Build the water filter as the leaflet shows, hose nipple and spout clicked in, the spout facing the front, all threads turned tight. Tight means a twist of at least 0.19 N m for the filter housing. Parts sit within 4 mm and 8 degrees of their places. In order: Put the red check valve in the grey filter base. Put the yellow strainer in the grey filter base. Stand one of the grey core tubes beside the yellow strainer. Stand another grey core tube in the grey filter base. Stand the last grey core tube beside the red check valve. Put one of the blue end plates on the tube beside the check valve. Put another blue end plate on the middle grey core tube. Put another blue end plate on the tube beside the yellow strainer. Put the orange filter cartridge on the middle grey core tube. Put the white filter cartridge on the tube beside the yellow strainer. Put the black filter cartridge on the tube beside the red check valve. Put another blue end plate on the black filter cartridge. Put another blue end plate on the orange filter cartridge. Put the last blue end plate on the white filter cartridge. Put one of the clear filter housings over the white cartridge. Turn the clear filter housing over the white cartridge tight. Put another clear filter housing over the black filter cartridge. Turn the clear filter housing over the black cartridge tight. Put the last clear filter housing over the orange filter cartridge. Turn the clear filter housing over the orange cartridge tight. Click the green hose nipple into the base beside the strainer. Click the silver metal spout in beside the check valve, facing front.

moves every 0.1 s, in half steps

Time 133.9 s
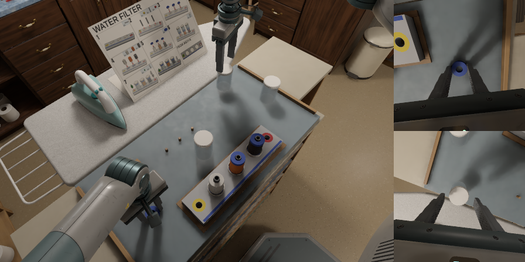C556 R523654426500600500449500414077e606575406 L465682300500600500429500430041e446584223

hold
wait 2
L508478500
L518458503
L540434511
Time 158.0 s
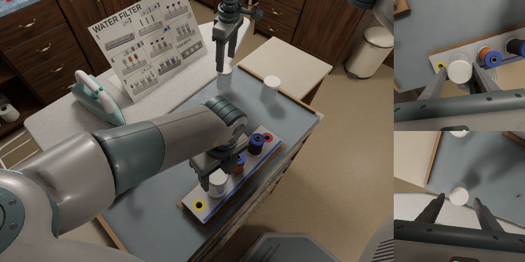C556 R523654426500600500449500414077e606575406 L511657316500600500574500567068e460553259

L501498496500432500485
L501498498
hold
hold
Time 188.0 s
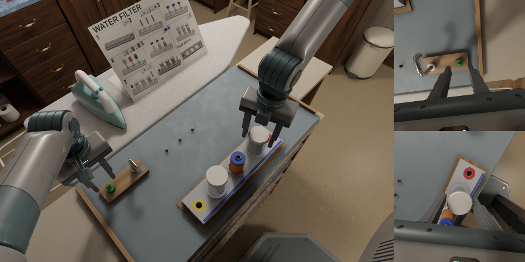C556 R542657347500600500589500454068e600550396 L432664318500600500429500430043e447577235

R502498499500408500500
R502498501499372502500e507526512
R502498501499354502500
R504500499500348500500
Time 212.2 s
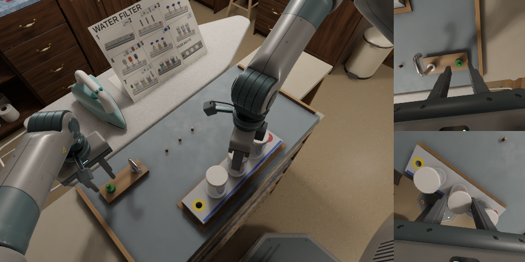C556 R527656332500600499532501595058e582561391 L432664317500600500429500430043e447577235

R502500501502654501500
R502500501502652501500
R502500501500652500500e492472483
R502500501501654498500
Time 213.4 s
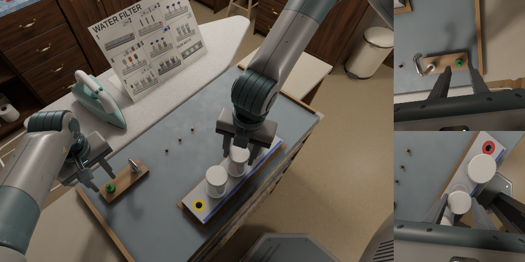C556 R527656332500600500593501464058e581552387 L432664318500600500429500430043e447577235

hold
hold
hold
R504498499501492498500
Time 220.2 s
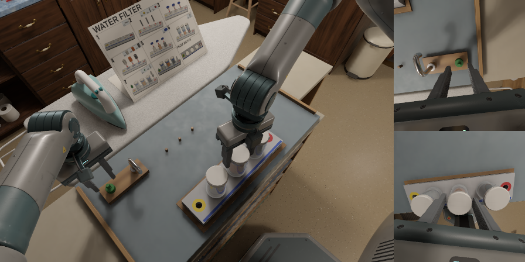C556 R527657332500600500581500559069e581559390 L432664318500600500429500430043e447577235

R504498501500344500500
R504498501500344500500e501526511
R504500501500344500500
R502498499500344500500
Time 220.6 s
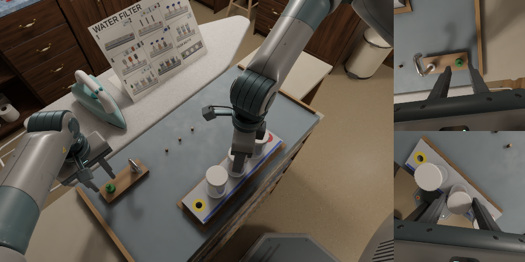C556 R527657332500600500510500600069e581563391 L432664318500600500429500430043e447577235

R502500499500344500500e502524509
R502498499500344500500
R502498499500344500500
R502498499500344500500e504522509
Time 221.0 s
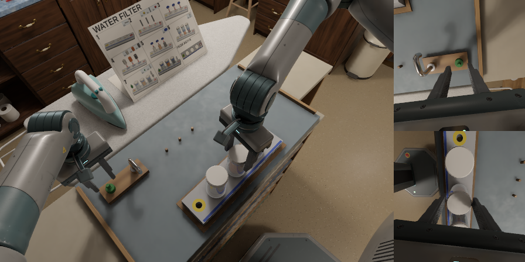C556 R527657332500600500432500573069e581567392 L432664317500600500429500430043e447577235

R504498499500344500500
R504500501500344500500
R504498501500344500500e501518504
R502498501500344500500
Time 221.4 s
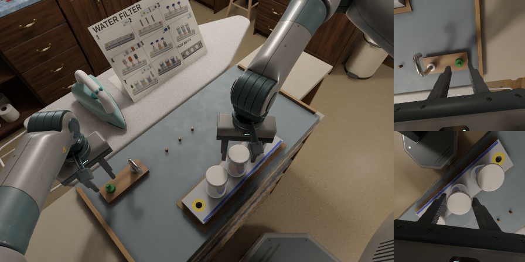C556 R527657332500600500400500498069e582570393 L432664318500600500429500430043e447577235

R502498501500344500500
R502500499500352500500
R504500501500390500500e499514502
R504498499500436500485
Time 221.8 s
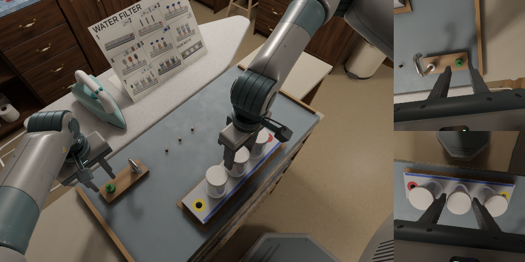C556 R527657332500600500431500427069e582572394 L432664318500600500429500430043e447577235

hold
hold
R504498499
R504498499500508500500
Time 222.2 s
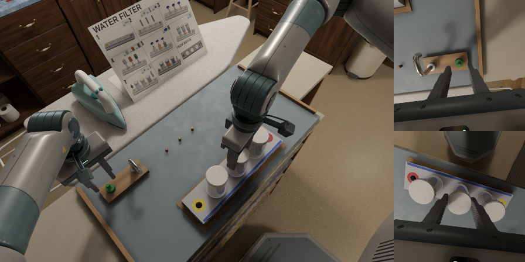C556 R527657332500600500440500420059e582572394 L432664318500600500429500430043e447577235

R504498499500546500500
R504498499500592500500
R504498499500628500500e497488495
R502498499500646500500
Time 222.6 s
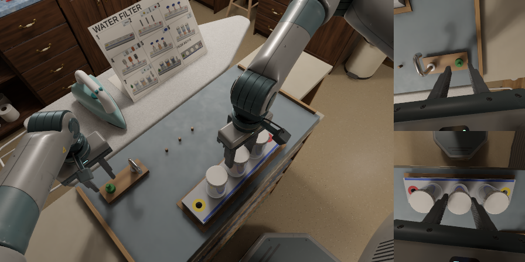C556 R527657332500600500415500447059e582571394 L432664318500600500429500430043e447577235

R502498499500654500500
R502498499500656500500e499482496
R502498499500656500500
R502498499500656500500
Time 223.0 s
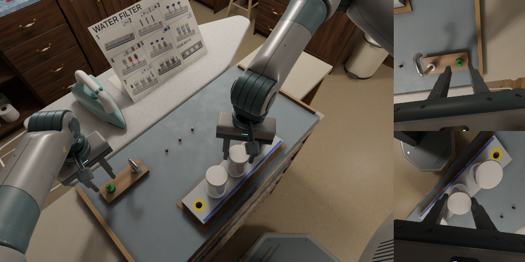C556 R527657332500600500404500527059e582568393 L432664318500600500429500430043e447577235

R502498499500656500500
R501498498500656500500e496484493
R500498500500656500500
R500498500500656500500
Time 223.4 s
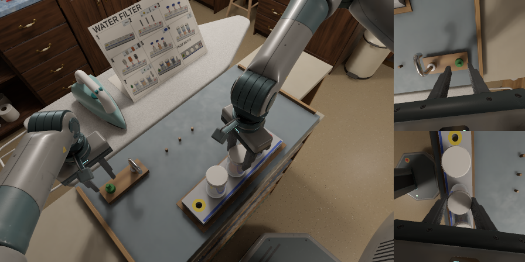C556 R527657332500600500456500590059e581566392 L432664318500600500429500430043e447577235

R500498500500656500500e498480493
R500498500500658500500
R500498500502658501500
R500498500502656501500e496478491
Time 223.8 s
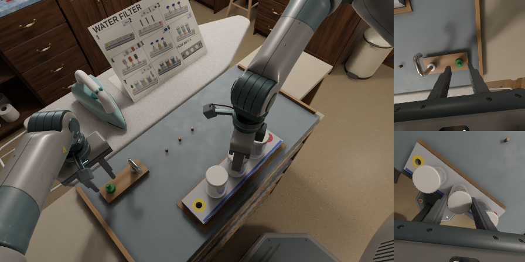C556 R527658332500600500529500596059e581562391 L432664317500600500429500430043e447577235

R499498502502656501500
R499498502502656501500e497474489
R501498502502658501500
R501498502502656501500
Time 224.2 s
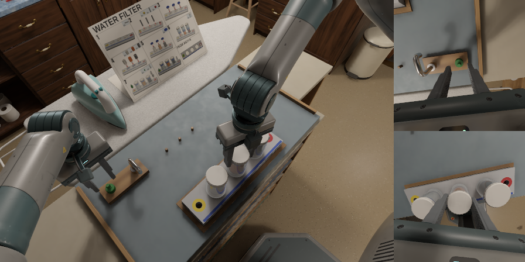C556 R527658332500600500595500532059e581559389 L432664317500600500429500430043e447577235

R501498502502648501500e496472486
R501498502502610501500
hold
hold
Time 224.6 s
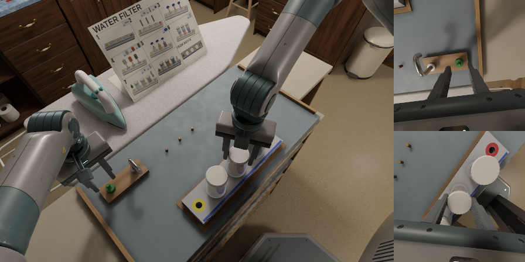C556 R527658332500600500595500468059e580555388 L432664317500600500429500430043e447577235

hold
hold
hold
R503498503502500501510
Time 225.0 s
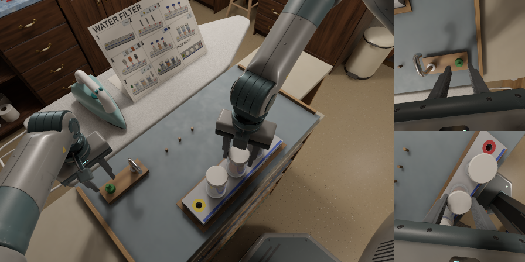C556 R527658332500600500593500464059e580555387 L432664317500600500429500430043e447577235

hold
R504498501500492500500
R504498499500454500500
R502498499500408500500
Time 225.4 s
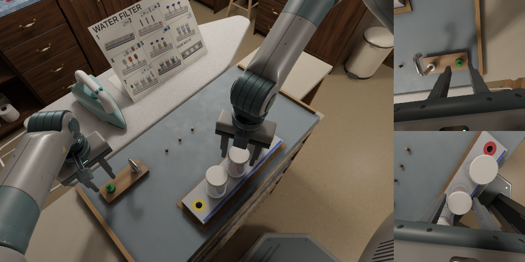C556 R527658332500600500595500469069e581555388 L432664318500600500429500430043e447577235

R502500501500372500500e501528513
R502500501500354500500
R502498501500348500500
R504498499500346500500
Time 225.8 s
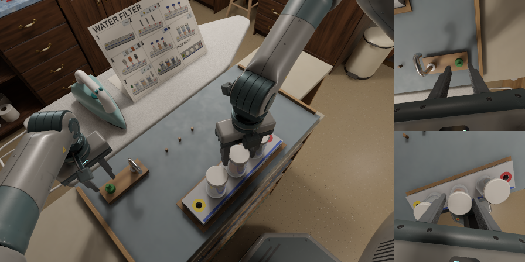C556 R527658332500600500592500540069e581559390 L432664318500600500429500430043e447577235

R502498499500346500500e503526511
R504498499500346500500
R504500499500346500500
R504498501500346500500e502524509
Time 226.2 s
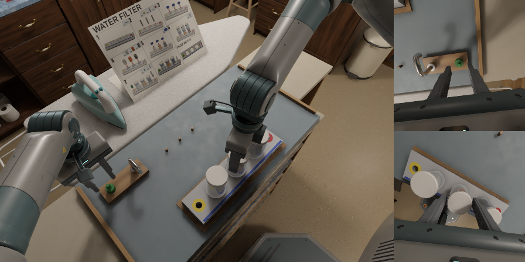C556 R527658332500600500532500595069e581563391 L432664317500600500429500430043e447577235

R502498501500344500500
R502498501500344500500
R502500499500344500500e500524506
R502500499500346500500
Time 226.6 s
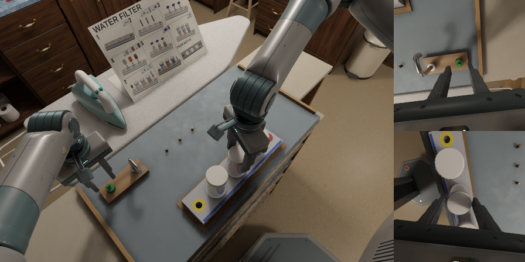C556 R527658332500600500450500587069e581566392 L432664318500600500429500430043e447577235

R504498499500346500500
R504498499500346500500e502520507
R504498501500344500500
R502498501500344500500
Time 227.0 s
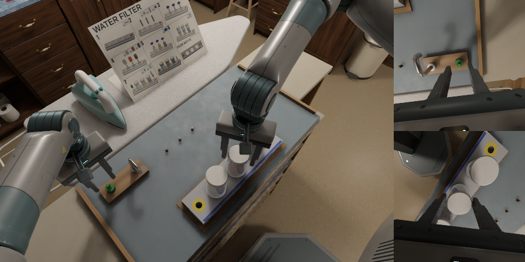C556 R527658332500600500405500531069e582569393 L432664318500600500429500430043e447577235

R502498501500344500500e501518504
R502500501500346500500
R502500501500346500500
R504498499501354498500
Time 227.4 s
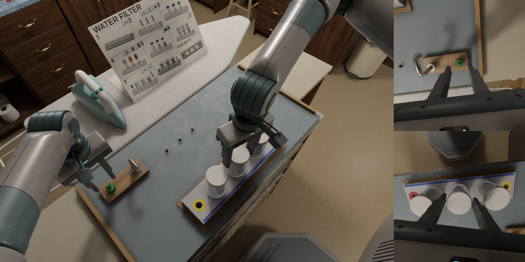C556 R527658332500600500419500441069e582572394 L432664317500600500429500430043e447577235

R504498499500392500500
R504498499500436500485
hold
hold
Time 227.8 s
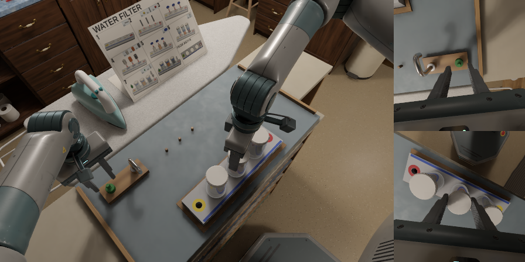C556 R527658332500600500453500411059e582574394 L432664317500600500429500430043e447577235

hold
R502498501500508500500e499492498
R502498501500548500500
R502500501500594500500
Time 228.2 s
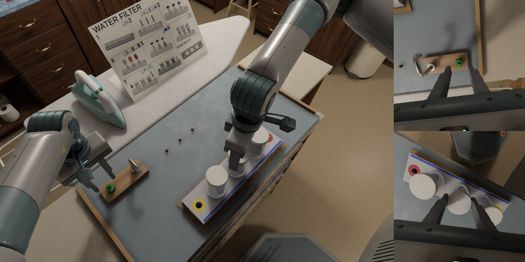C556 R527658332500600500450500413059e582573394 L432664317500600500429500430043e447577235

R502500501500630500500
R502500501500646500500e497486495
R502500501500652500500
R502500501500654500500
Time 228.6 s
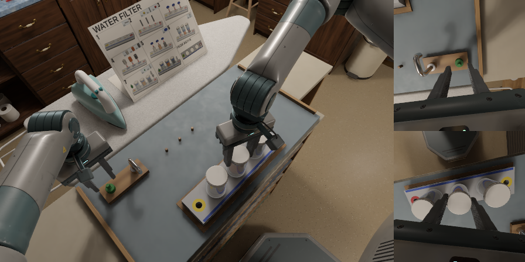C556 R527658332500600500405500468059e582571394 L432664318500600500429500430043e447577235

R502500501500656500500
R502500501500656500500
R502500501500656500500e496484493
R502500501500656500500
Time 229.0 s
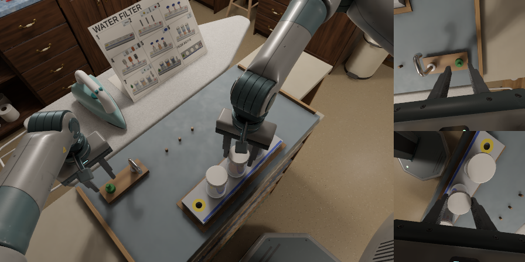C556 R527658332500600500413500550059e582569393 L432664318500600500429500430043e447577235

R502500501500656500500
R502500501500656500500
R502500501500658500500e494482490
R502500501500658500500
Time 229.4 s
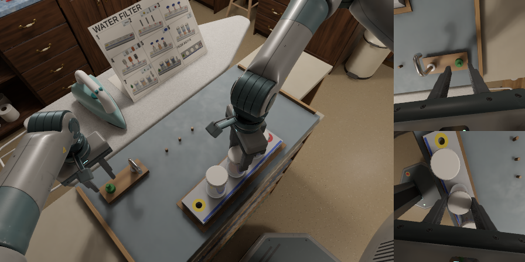C556 R527658332500600500469500595059e581566392 L432664317500600500429500430043e447577235

R502500501500656500500
R502500501500656500500
R502500501500656500500e495476488
R502500501500656500500
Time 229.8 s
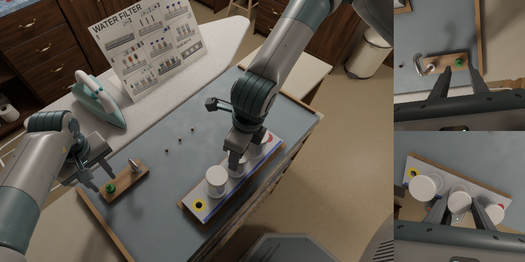C556 R527658332500600500560500580059e581562391 L432664317500600500429500430043e447577235

R502500501500656500500
R502500501500656500500
R502500501500650500500
R502498501500610500500
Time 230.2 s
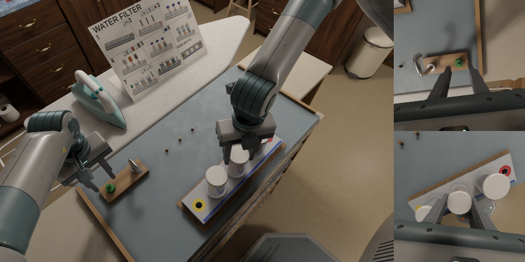C556 R527658332500600500600500509059e581558389 L432664317500600500429500430043e447577235

R502498501500566500500
hold
R502498501
hold
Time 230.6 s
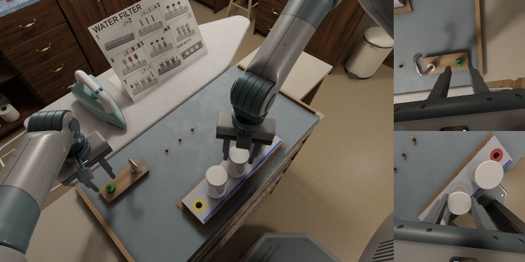C556 R527658332500600500599500483058e581557389 L432664318500600500429500430043e447577235

hold
R502498499500506500512
hold
hold
hold
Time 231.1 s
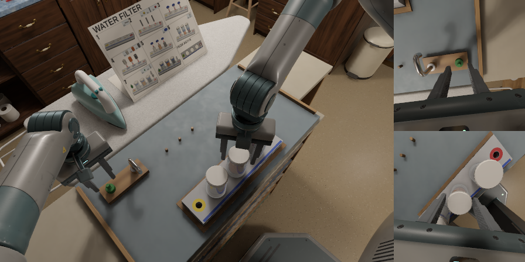C556 R527658332500600500598500481070e581557389 L432664318500600500429500430043e447577235

R502496501
R502480501
R504458501
R504428507e524456496
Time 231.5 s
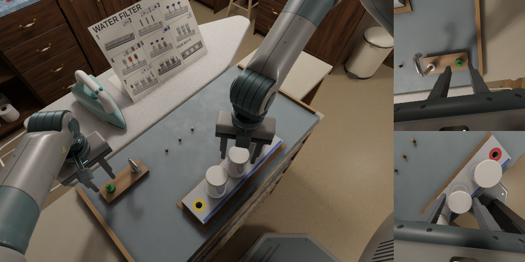C556 R527656332500600500598500480070e581556389 L432664318500600500429500430043e447577235

R505408520e537448500
R505402549
R506412581
R507430610
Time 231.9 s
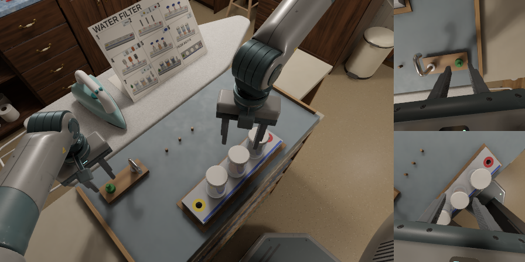C556 R527642338500600500598500480070e589548390 L432664317500600500429500430043e447577235

R508446627
R507460637
R509472640
R508482641
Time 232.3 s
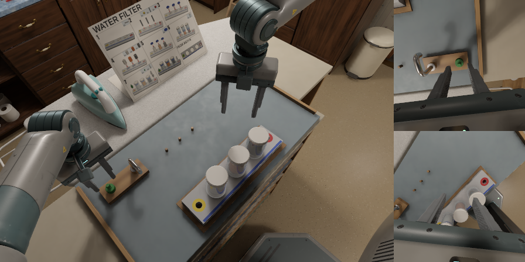C556 R527635358500600499598500480070e602549396 L432664318500600500429500430043e447577235

R510488642
R509494644
R509500644
R510508642
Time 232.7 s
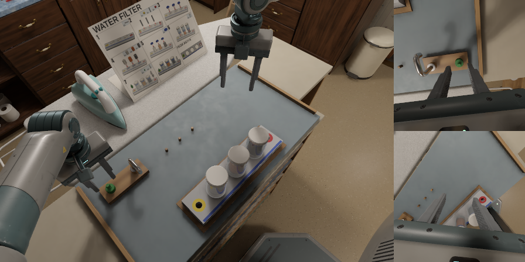C556 R528633381500600499598500480070e610554401 L432664318500600500429500430043e447577235

R508514641
R509520640e511532513
R507528637
R507536622
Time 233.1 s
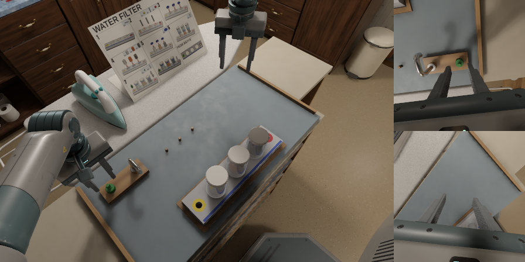C556 R528636400500600499598499480070e613559404 L432664318500600500429500430043e447577235

R507542602
R505544570
R503538542
hold
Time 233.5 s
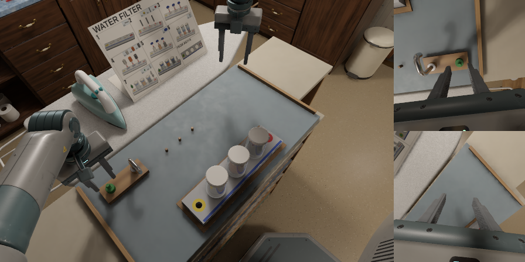C556 R528643417500600499598500480070e613564405 L432664318500600500429500430043e447577235

R500512506
hold
R502500499502500501500
hold
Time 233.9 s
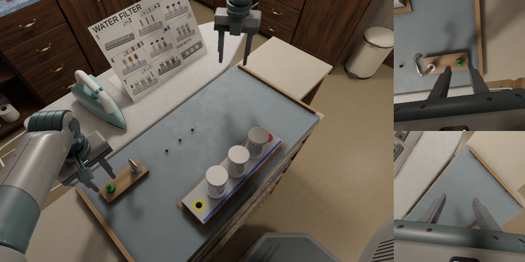C556 R528645418500600500598500480070e612565405 L432664318500600500429500430043e447577235

hold
L502518499
L502538499
L503558497
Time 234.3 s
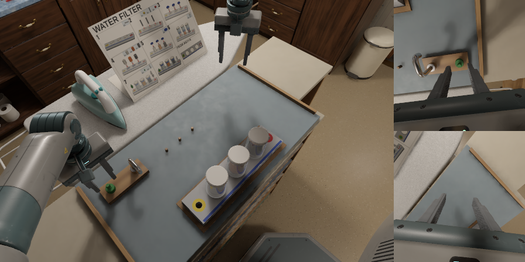C556 R528645418500600500598500480070e613565405 L432666318500600500429500430043e447578235

L502564499
L502556499e500528515
L502544499
L502526499
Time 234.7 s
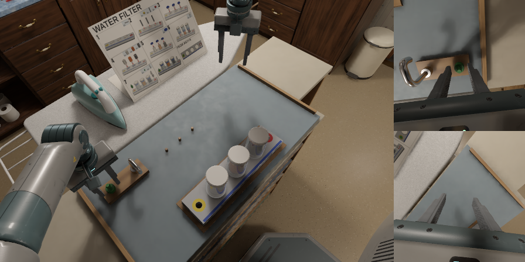C556 R528645418500600500598500480070e613565405 L432675318500600500429500430043e447583237

L502516499
hold
L502502499
hold
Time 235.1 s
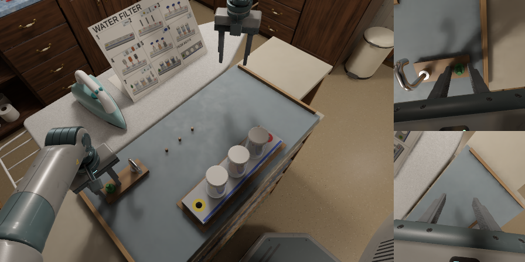C556 R528645418500600500598500480070e613565405 L432678318500600500429500430043e447584237

L502498499500500500469
hold
hold
hold
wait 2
